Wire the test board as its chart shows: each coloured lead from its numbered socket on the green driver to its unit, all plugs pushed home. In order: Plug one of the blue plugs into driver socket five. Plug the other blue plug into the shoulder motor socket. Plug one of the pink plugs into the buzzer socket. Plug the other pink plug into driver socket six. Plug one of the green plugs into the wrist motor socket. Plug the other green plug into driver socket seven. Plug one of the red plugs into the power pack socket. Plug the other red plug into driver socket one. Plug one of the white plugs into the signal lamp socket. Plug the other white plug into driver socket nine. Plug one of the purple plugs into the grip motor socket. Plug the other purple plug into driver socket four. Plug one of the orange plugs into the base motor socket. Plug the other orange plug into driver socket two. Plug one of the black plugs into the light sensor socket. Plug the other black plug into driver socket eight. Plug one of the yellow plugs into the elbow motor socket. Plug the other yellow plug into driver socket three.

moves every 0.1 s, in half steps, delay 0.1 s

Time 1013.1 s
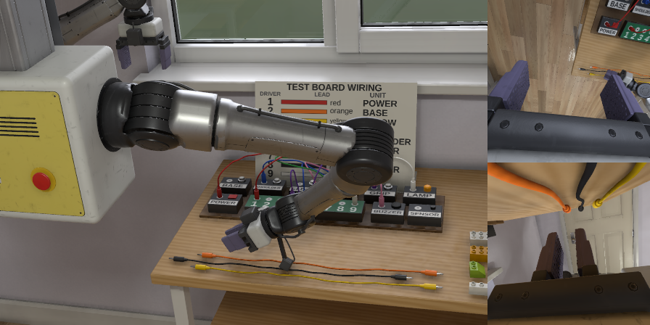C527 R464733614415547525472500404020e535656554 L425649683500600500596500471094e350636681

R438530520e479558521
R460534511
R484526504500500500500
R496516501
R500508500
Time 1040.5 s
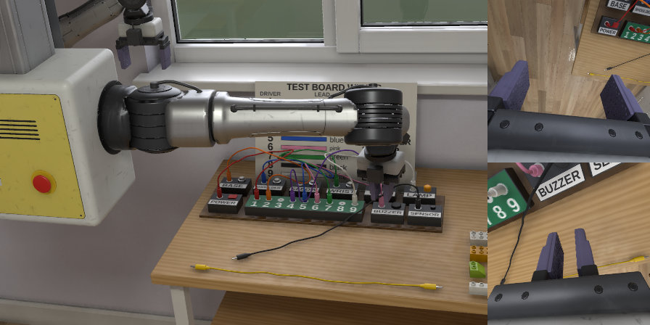C527 R550718623499600500583501445019e539635551 L425649683500600500596500471094e350636681

R385496488452538537500
R384500489455536543500
R383506491458536545500
R384510492462538547500
R385516491465538550500e495524537
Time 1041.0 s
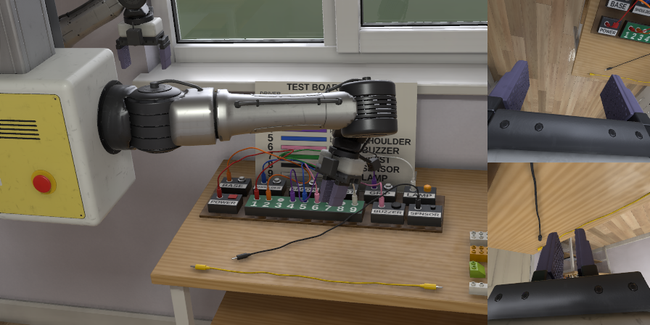C527 R519719619458585469559500420019e539638563 L425649683500600500596500471094e351636681

R388522491468538552500e493532533
R391532491473538552500e492542525
R397542491479536552500e489552520
R417548490486526537500
R439548493493514521500
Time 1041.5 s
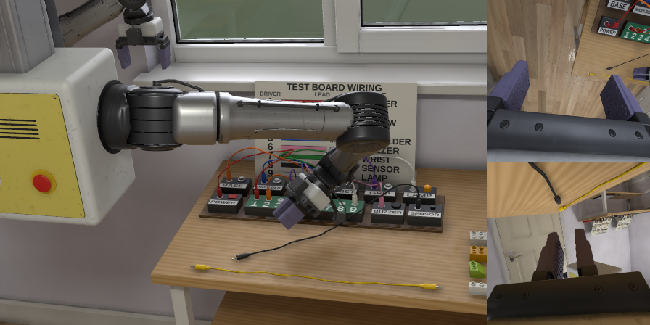C527 R492728616418550472532500405019e536649570 L424649683500600500596500471094e350636681

R465534496
R486520497
R496508499500502500500
hold
hold
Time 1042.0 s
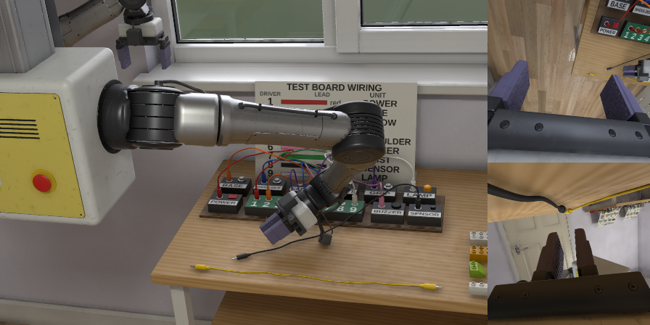C527 R487733615416547474529500404019e535653571 L424649683500600500596500471094e350636681

hold
R493500499
R480502497
R450512493
R428520490
R436530490
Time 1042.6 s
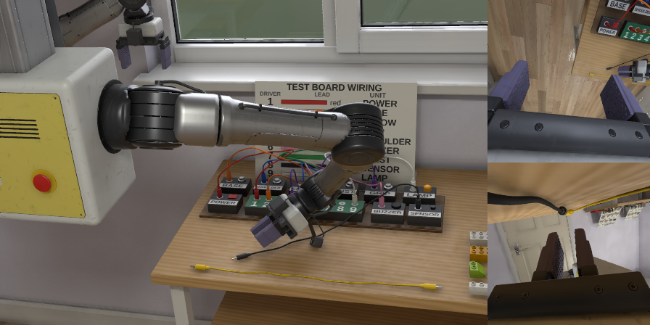C527 R478735614416547474530500404019e534655572 L425649683500600500596500471094e350636681

R462534493500502500500e492518517
R484528496
R496516499
hold
R501502501
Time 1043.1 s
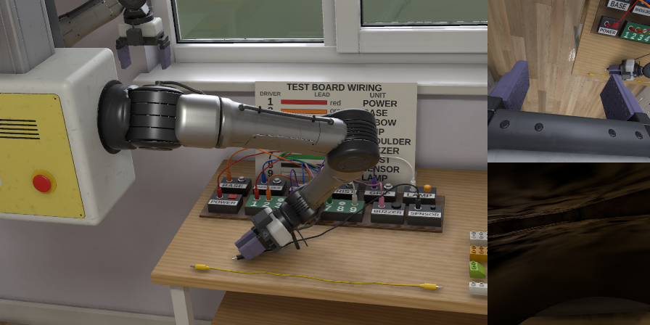C527 R472741613415547474529500404019e533658575 L424649683500600500596500471094e350636681

hold
hold
R500500500500500500481
hold
hold
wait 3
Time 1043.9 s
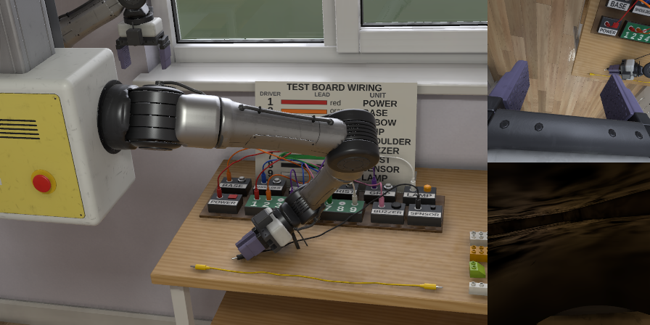C527 R473741613415547474529500404011e533658575 L425649683500600500596500471094e350636681

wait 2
R500494500
R503482500501498499500
R513458501503496492500
R524436504506490483500
R544430507511478469500
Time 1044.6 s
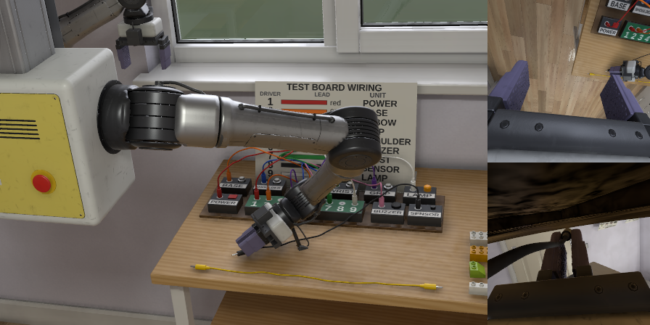C527 R474735613418551473531500405011e535652572 L424649683500600500596500471094e350636681

R559436508520468455500
R571450505525462449500
R578464504528462449500
R581476504532462450500e507460470
R581484504535462450500
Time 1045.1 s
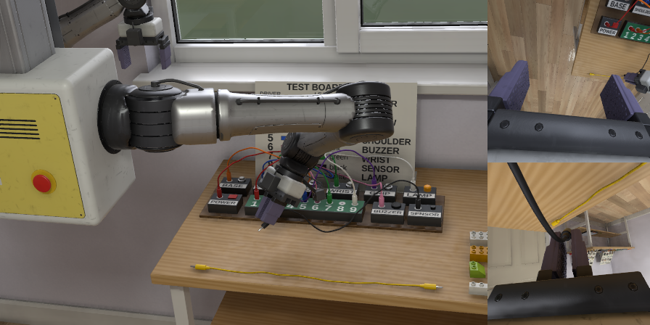C527 R492721615456585470558501419011e539637564 L425649683500600500596500471094e350636681

R581492507539464455500
R581500512541464459500
R578508521544462462500
R572514529548462463500
R568522536551464469500
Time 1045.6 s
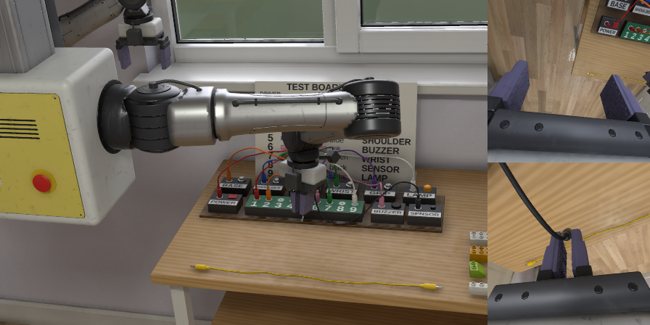C527 R513720619499600499583500444011e539635551 L425649683500600500596500471094e350636681

R567528544551464471500
R564532555549466476500
R561534566544470481500
R550528578527482490500e503508548
R537520582
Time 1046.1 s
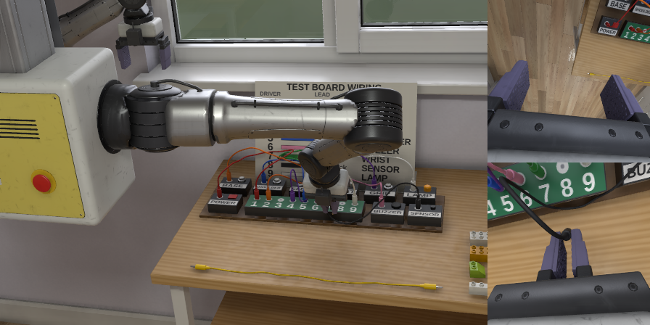C527 R530728634514589543596499471011e539637553 L424649683500600500596500471094e350636681

R524508572
R514504548500500500500
R509502525
R506504514
R503506508
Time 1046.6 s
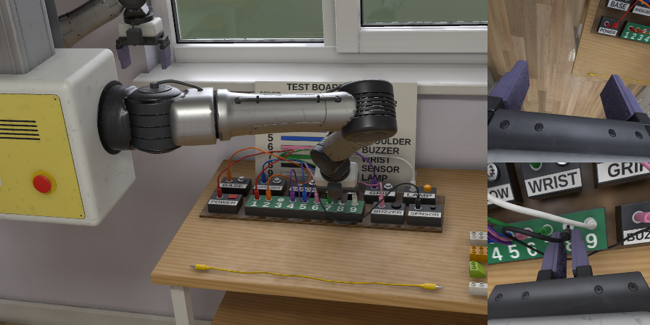C527 R535730648514588545596499472011e539638564 L425649683500600500596500471094e351636681

R500508503
R499510499
R499510499
R500508500
hold
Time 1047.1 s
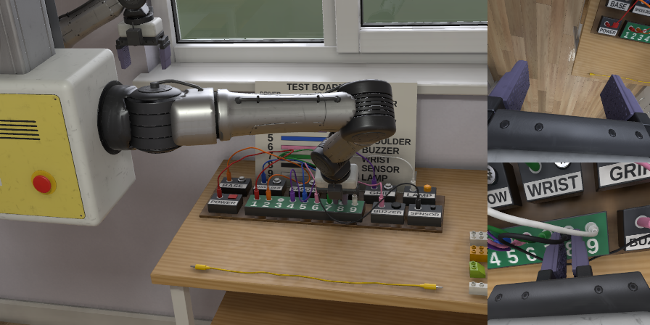C527 R535732649514588545596499472011e538639565 L425649683500600500596500471094e351636681

hold
hold
R501508499
R500514497499500501500
R500516497496500501500
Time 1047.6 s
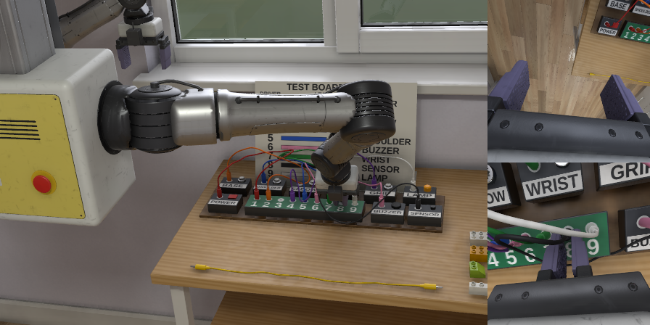C527 R535733648514588546596500472011e538640565 L425649683500600500596500471094e351637681

R499518496493500501500
R499520493
R499520493
hold
hold
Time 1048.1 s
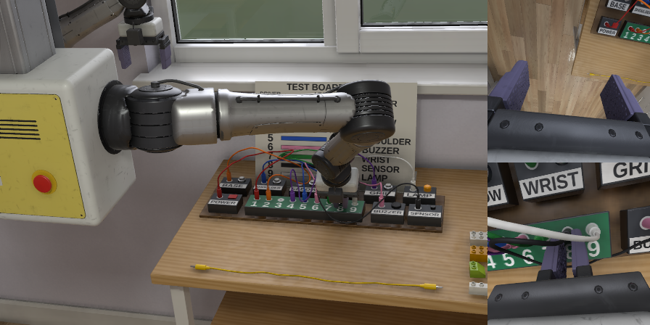C527 R535734649513589545596500472011e538640566 L425649684500600500596500471094e350637681

R499508496496502501514
R500502500496502501508
R500500500
R500500500497500500500
hold
hold
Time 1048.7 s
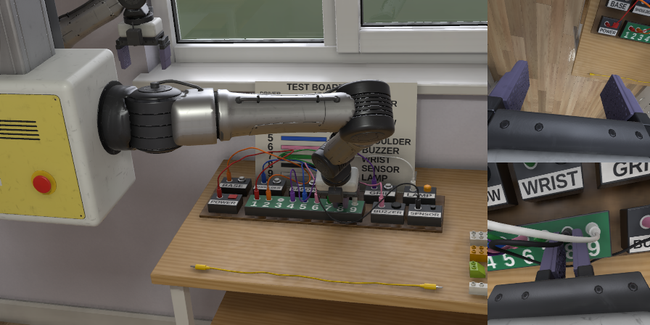C527 R535734649513589543596500472019e538640567 L425649683500600500596500471094e351637681

R500494497
R497484492
R489462475
R477444458496504501500
R462446445480520509500
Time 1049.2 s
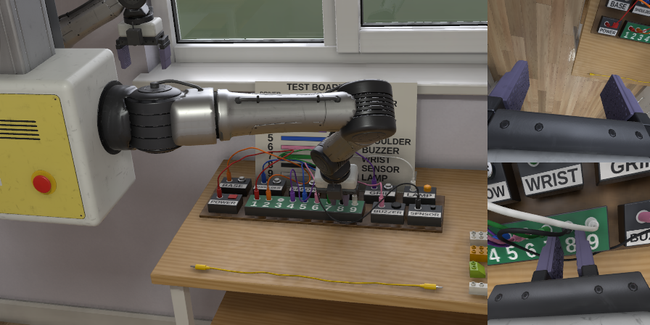C527 R534728645513590542596499471019e539637559 L424649684500600500596500471094e351636681

R446456441466536514500e503474483
R435468444459546521500e501480504
R430478445456550527500
R429486447458550531500
R426490449461550534500
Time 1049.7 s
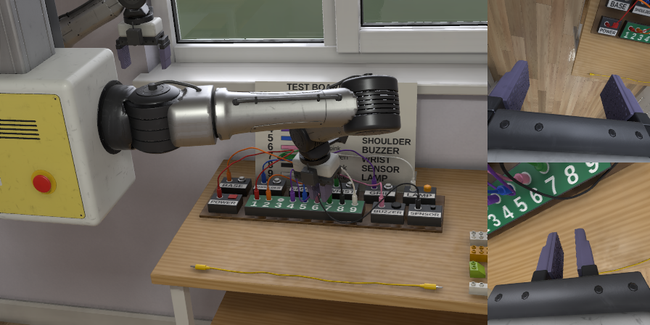C527 R518718629505600508579501439019e539633558 L425649683500600500596500471094e350636681

R425496451465552538500
R425498451468552541500
R425500451473552544500
R423504455478552545500
R422508456480552548500
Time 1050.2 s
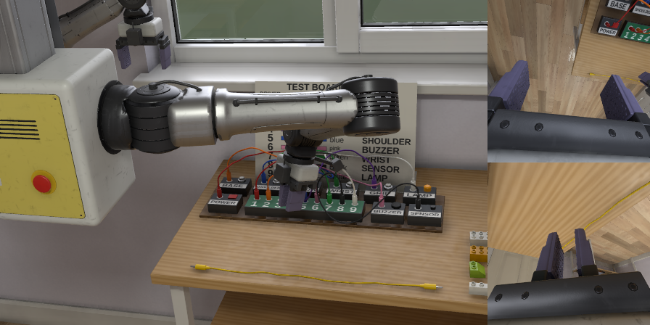C527 R498717616467593485542501409019e539635555 L425649683500600500596500471094e350636681

R422510459486550551500
R422516459492550551500
R422522462496552552500
R426528469502550549500
R432534475506546545500
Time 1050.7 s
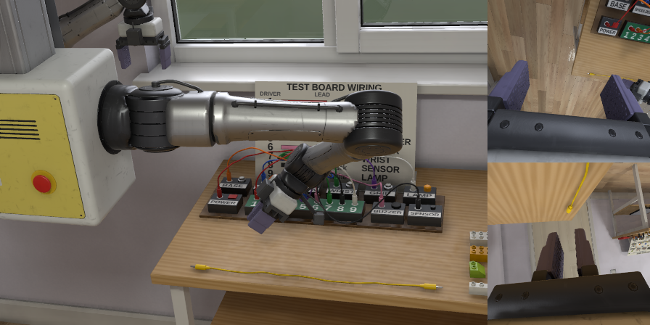C527 R477721605425566503496500400019e538639546 L425649683500600500596500471094e350636681

R442542482504538535500
R450550490503526523500
R465544496503514511500
R480526500e494528506
R494510500e496516496
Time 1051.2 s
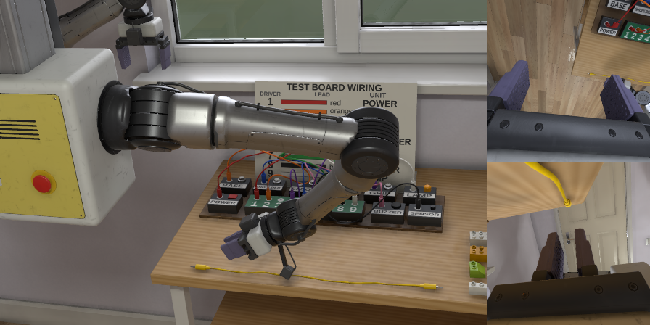C527 R464732602415547525472500404019e537649548 L424649684500600500596500471094e350636681

Re499506499
R500502500
hold
hold
R494502500
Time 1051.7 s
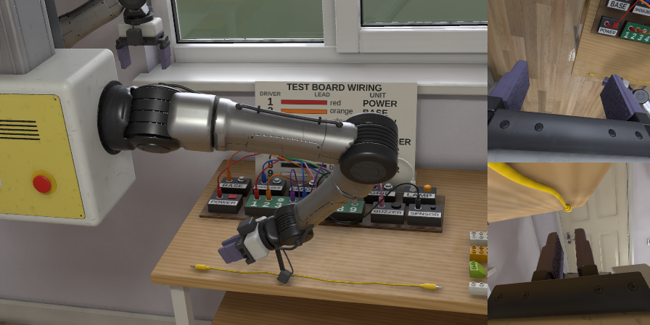C527 R464733602415547525472500404019e537650548 L424649683500600500596500471094e351637681

R486502503
R462508513e494526511
R434516522500502500500e487550521
R431526522e483558526
R451534516e485552518
